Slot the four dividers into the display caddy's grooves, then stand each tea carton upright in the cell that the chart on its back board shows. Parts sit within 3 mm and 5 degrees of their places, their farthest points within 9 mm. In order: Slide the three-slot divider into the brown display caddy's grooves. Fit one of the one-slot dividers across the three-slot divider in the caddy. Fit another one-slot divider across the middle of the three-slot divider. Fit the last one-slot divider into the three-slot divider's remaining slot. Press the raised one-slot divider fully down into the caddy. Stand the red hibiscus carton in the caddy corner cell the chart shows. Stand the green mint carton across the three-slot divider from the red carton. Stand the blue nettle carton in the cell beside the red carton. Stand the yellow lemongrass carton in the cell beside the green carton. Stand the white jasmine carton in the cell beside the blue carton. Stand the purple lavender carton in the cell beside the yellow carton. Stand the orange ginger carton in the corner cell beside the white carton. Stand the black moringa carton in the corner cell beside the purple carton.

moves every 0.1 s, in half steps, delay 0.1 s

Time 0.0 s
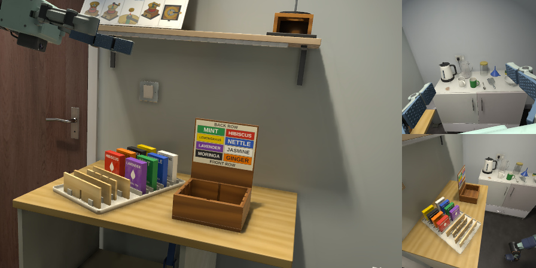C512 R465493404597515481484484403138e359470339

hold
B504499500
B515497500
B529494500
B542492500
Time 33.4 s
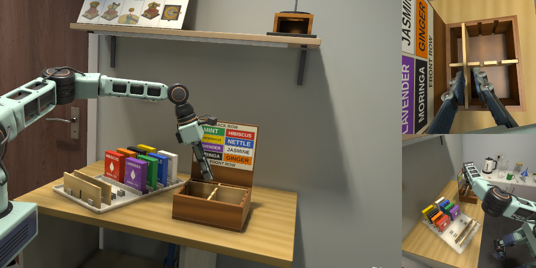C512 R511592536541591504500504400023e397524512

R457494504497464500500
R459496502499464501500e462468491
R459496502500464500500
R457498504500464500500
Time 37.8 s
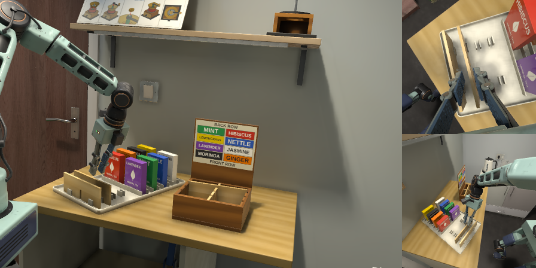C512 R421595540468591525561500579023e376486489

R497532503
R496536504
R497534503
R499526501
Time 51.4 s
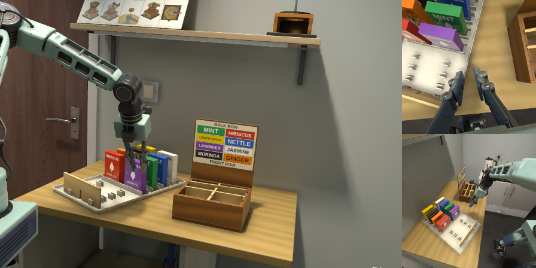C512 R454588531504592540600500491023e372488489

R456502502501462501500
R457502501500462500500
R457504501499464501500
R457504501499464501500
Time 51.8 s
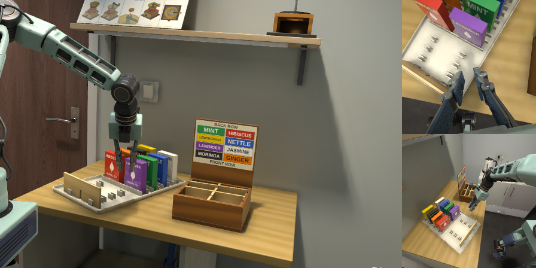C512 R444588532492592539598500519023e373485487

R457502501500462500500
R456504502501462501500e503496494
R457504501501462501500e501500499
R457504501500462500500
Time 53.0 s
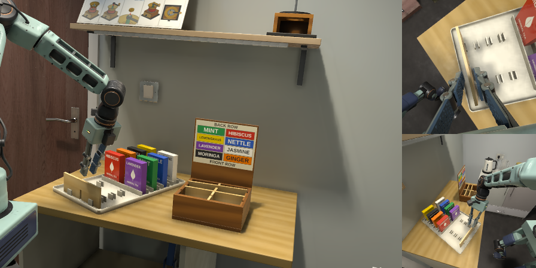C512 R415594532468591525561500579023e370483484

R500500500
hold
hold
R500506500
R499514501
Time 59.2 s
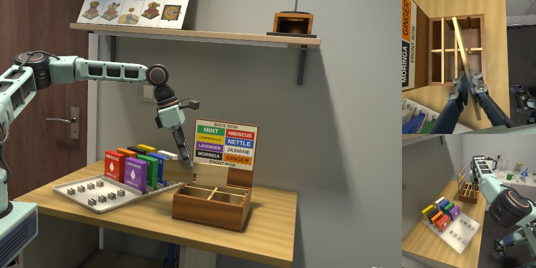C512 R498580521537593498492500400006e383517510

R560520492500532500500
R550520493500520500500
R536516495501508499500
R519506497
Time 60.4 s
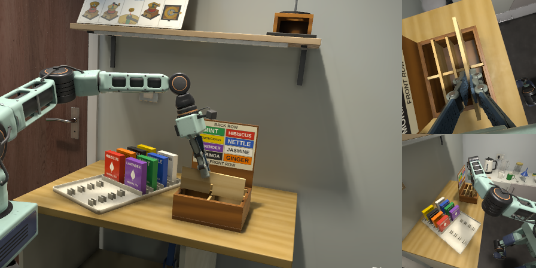C512 R510586520535593489472499404006e399526512

R501506499
R504504499
R501504499499500496500
R497506500497500494500
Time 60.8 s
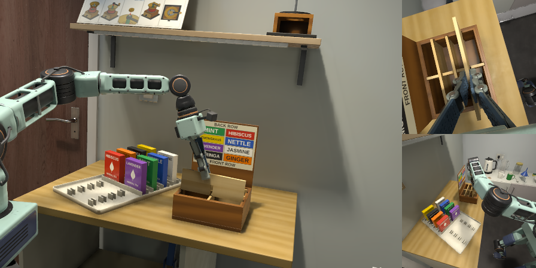C512 R511587520536593489472499404006e399527512

R496508501
R499510501499500499500
R500512500
R497510500
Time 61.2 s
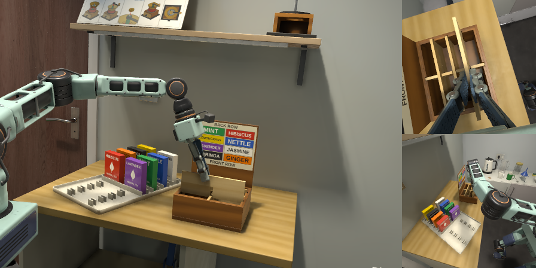C512 R511589520538592488473499404006e397529513

R497508500
hold
R500500500
hold
R500500500
R500506500
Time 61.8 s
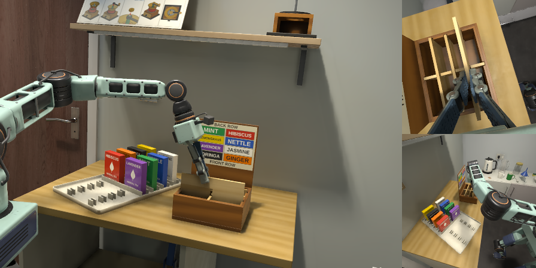C512 R510590520538592488473499404006e397529513

R500512500
R499524499
R499534499
R500540500
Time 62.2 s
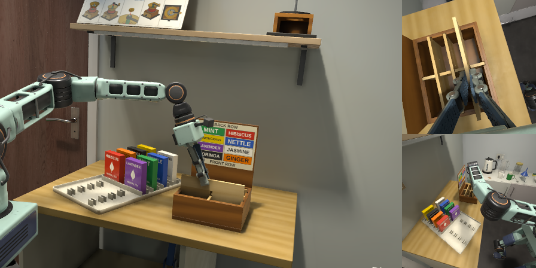C512 R510593520538592488473499404006e397530513

R500542500
R500540500
R500536500
R500528500
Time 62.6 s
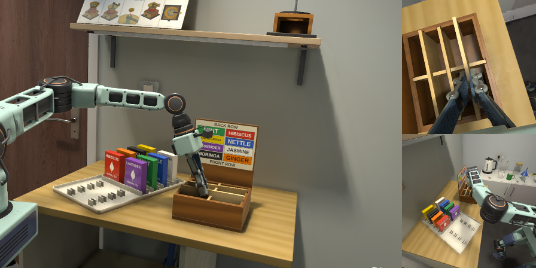C512 R510602520538592488473499404006e397535514

R500518500
hold
hold
R500504500
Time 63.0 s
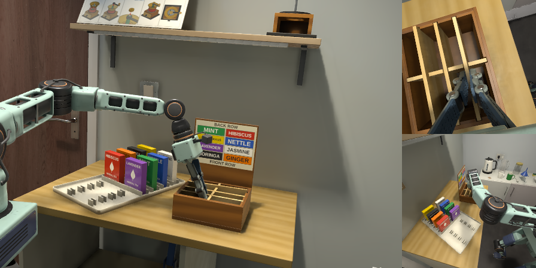C512 R510604520538592488473499404006e397536514

R500502500500500500513e499508501
hold
hold
hold
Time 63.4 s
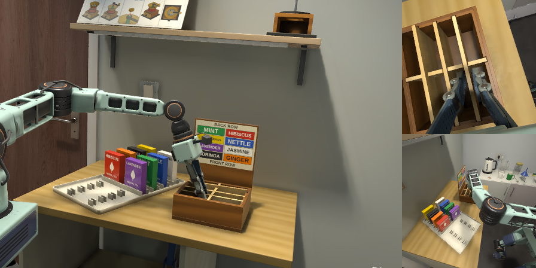C512 R510605520538592488473499404019e396537515

R500496500
R500490500
R500482500
R500468500
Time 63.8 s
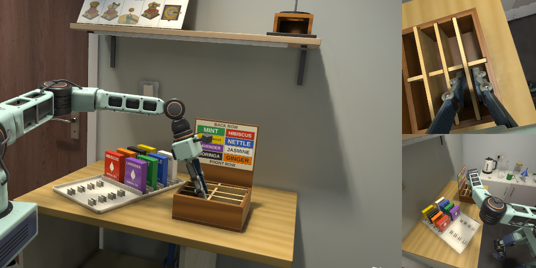C512 R510603519538592488472499404019e396536514

R501460501
R508462509
R520472519
R537482534
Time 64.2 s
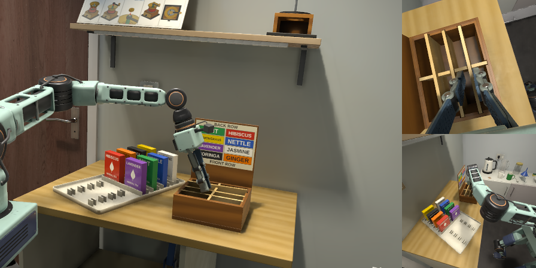C512 R512595522538592488473499404019e399532514

R549490548500502500495
R550502549
R543510542
R526518525
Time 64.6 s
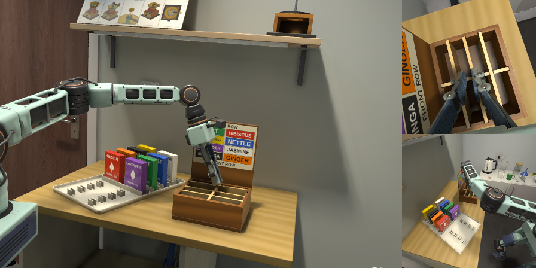C512 R522595532538592487471498404014e413535511

R509522510501498499500
R501520504
R500518500
R500514500
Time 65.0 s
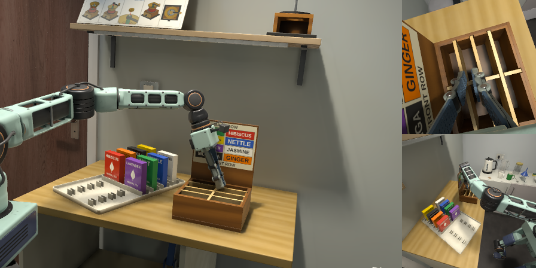C512 R524598533538592488472499404014e414537511

R500506500
R500496500
R500484500
R500472500
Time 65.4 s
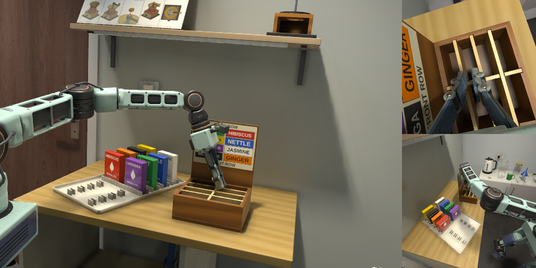C512 R524597533538592488472499404014e414536511

R500470500
R500480500
hold
hold
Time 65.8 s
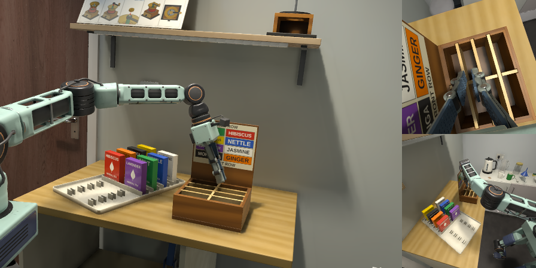C512 R523593533538592488472499404014e414534511

hold
R487498495500500500540
R474494492500498500540
R449488495500492500540
R426484499500486500540e413484514
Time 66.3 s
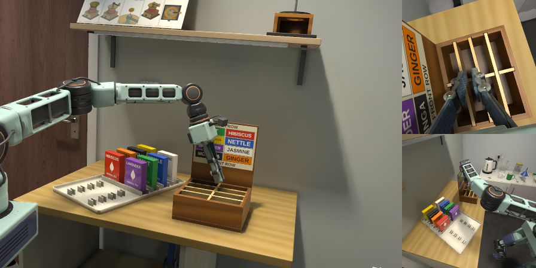C512 R520592532539592489474499403014e407532512

R409484510499478499540e397484512
R404484519499470499540
R404486528500466500540
R405486532500466500540
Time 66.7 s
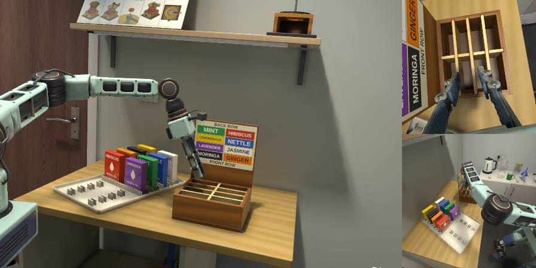C512 R500588535541591497493500400052e383526513

R408488538499466499540
R410488544500466497528e417482480
R411488548501466499500e425482476
R413488549500466500500e436478474
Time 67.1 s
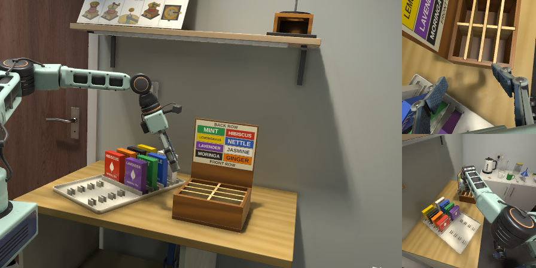C512 R479586543542590509519501402101e364521508

R414488551500466500500e440480473
R417488554500466500500
R416490557501466499500
R418490558501466499500
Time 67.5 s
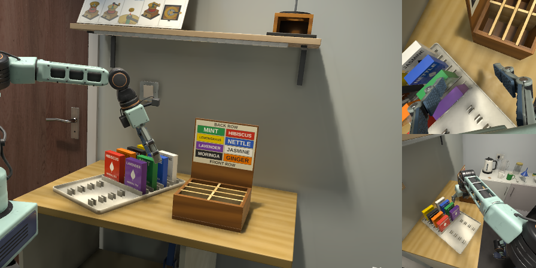C512 R460583555539590520544501410101e352517502

R416492560500464497500
R419492560500466497500e467492479
R419494560500466500500e473496482
R418498561500466500500
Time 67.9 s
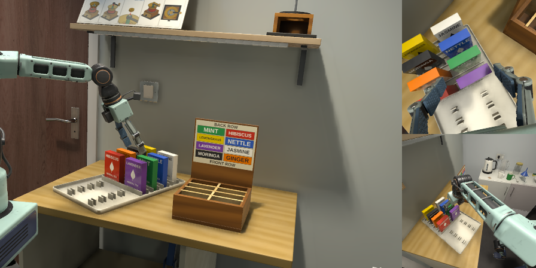C512 R442581567535589530566500425101e344515497

R424504556501474499500
R433508548503482500500
R450512534501490501500
R471512518
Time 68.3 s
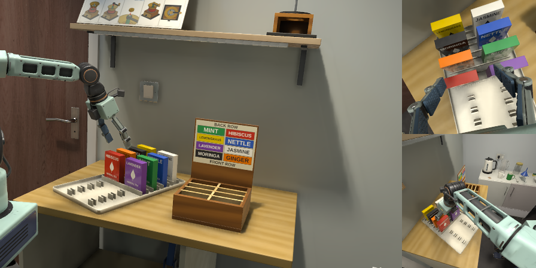C512 R426582579529589536579500438101e340516494

R487510506
hold
hold
hold
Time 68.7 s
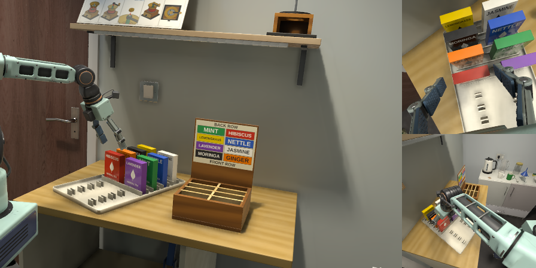C512 R423584580529589536579500438101e339517494

R501504499
R501514499
R503526500
R504534502500498500500
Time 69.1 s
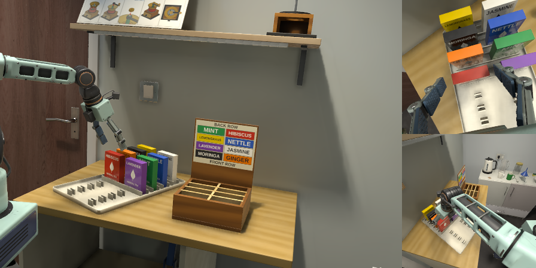C512 R423586580528589537579500438101e339518495

R504540502
R504538504
R503530503
R503516503e497518506
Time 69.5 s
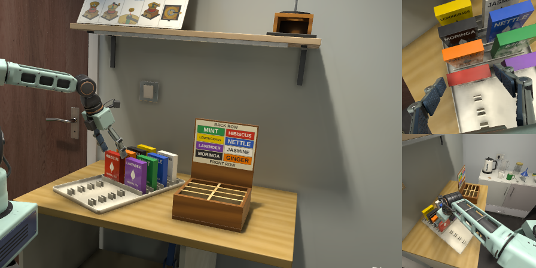C512 R424594581528589537579500439101e340520496

R500508500e497512503
hold
hold
R500498500500500500486
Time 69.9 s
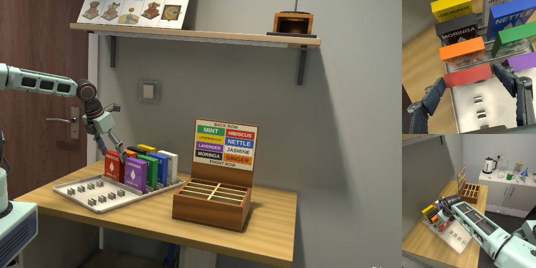C512 R424595581528589537579500439101e340522497

hold
hold
hold
R500500500500500500495
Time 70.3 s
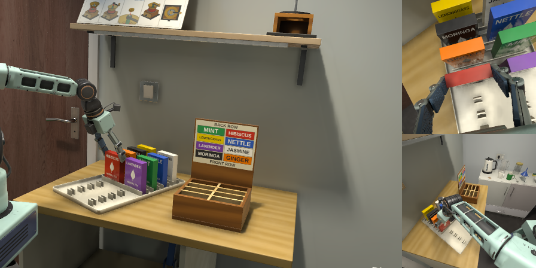C512 R424595581528589537579500439088e340522497

hold
hold
R500488500
R500472500
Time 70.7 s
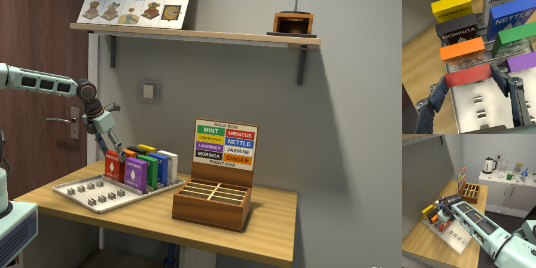C512 R424594581528589537579500439086e340521496

R500450500
R501432499
R504414499
R507404499
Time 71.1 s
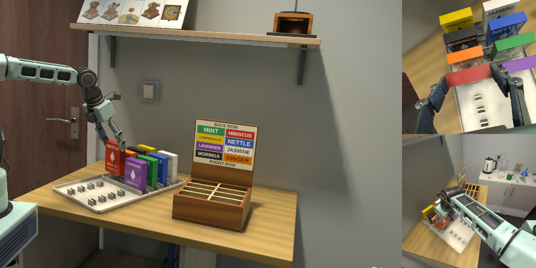C512 R424583581528589537579500439085e340517495

R523402493500498500500
R542412484500494500500e534460499
R564430475500490500500
R580452466500488500500
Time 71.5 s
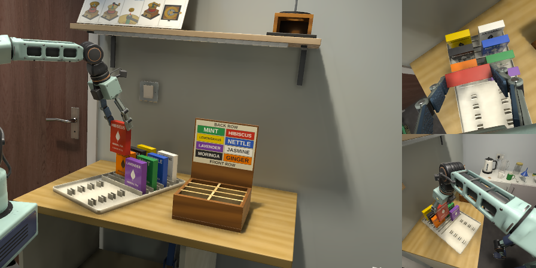C512 R433561578527589538582500443085e348506494

R588472458500488500500
R590488453500488500500
R589502452500488500500
R590508451500488500500e563478507
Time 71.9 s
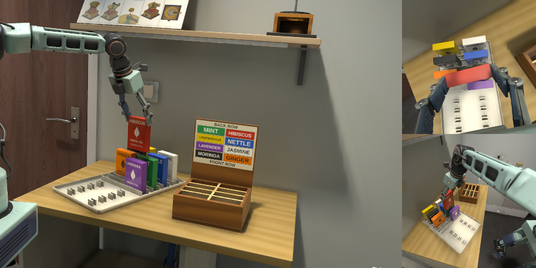C512 R453557568523589541587500451085e362497494

R592514449500488500500e569484510
R589516452500488500500e572488508
R590518453499488499500e577492508
R593518454499488499500e583496508
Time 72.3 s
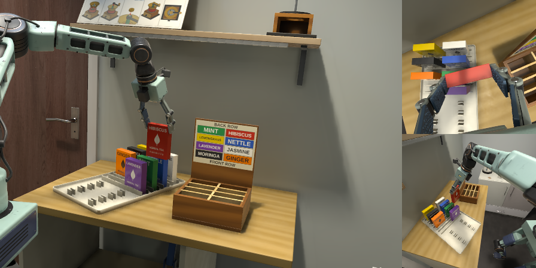C512 R473560558519589542591500459085e378494496

R593520456500488500500e587500507
R593520456500488500500e590508504
R594520461501488499500e593514502
R595518462501488499500e596518499
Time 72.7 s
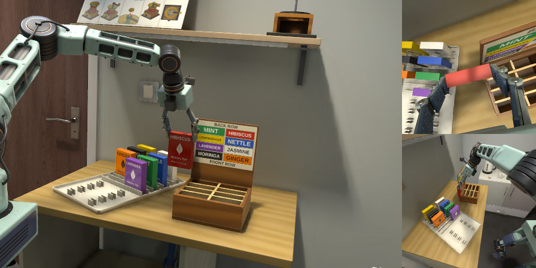C512 R494565549514588544595500468085e398496497

R597516467499492499500
R596514469500496500500
R598516474
R600514474
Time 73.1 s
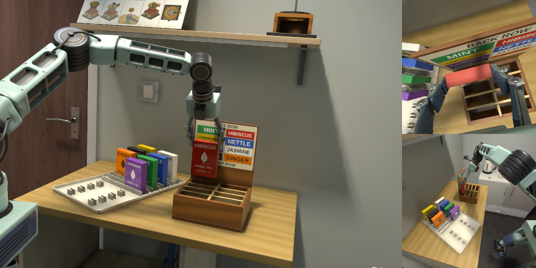C512 R515568542512589545596501473085e420502495

R595514476500500497500
R585516477
R559516482
R535512488
